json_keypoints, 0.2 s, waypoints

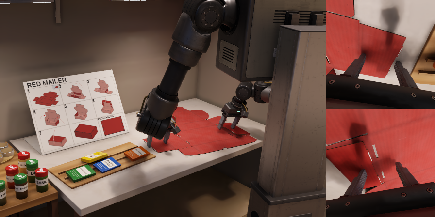R 542 -117 30, 28 19 -94, -20 97 13, 70. L 465 249 16, 32 3 -95, -20 98 -4, 70. Base. Camera -1028 741 741, 89 -30 -34, -31 -95 5
{"right": {"points": [508.2, -139.7, 142.4, 551.0, -160.8, 23.5, 533.2, -73.6, 35.6]}, "left": {"points": [426.7, 245.4, 129.8, 455.6, 292.6, 14.3, 473.7, 205.0, 17.7]}, "base": [0.0, 0.0, 0.000]}

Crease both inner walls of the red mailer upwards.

{"right": {"points": [510.7, -142.9, 130.4, 553.3, -164.1, 11.4, 535.6, -76.7, 23.5]}, "left": {"points": [428.5, 243.2, 128.8, 457.1, 289.2, 12.6, 475.3, 201.2, 17.1]}}
